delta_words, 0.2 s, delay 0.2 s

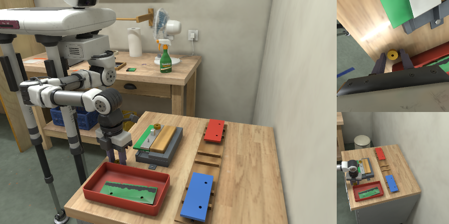R -179 506 627, 1 100 0, 85 0 -53, 39. Base. Camera 522, -1 46 89, 100 2 0

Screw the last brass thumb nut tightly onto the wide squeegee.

R right 0 close 19
